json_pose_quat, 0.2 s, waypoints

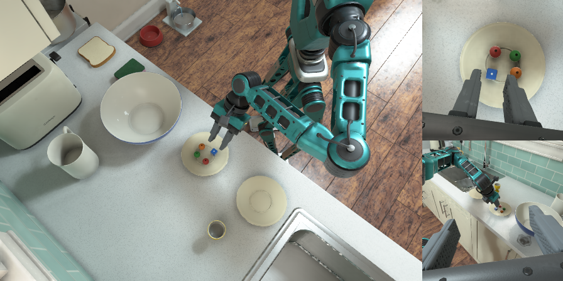R 342 -98 393, 3 96 -28, 96 4 26, 94. L 390 372 71, 37 38 -85, 72 -70 0, 32. Camera 444 724 905, -4 -39 -92, -100 8 0
{"right": {"position": [0.342, -0.098, 0.393], "rotation": [0.353, -0.493, -0.629, -0.486], "gripper": 0.094}, "left": {"position": [0.390, 0.372, 0.071], "rotation": [0.107, -0.886, -0.375, -0.252], "gripper": 0.032}}

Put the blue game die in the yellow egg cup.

{"left": {"position": [0.398, 0.381, 0.051], "rotation": [0.106, -0.887, -0.371, -0.252]}}
